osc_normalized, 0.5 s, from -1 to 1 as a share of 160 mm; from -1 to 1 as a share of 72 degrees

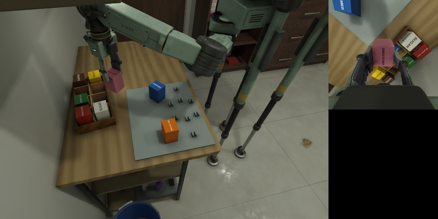R 732 84 975, -1 0 -100, 73 69 -1, 49. Base. Camera 681 687 1410, -17 -64 -75, -97 26 1

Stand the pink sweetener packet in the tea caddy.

[0.469, -0.364, 0.025, 0.003, 0.003, -0.474, 0.21, 0.000, 0.000, 0.000]
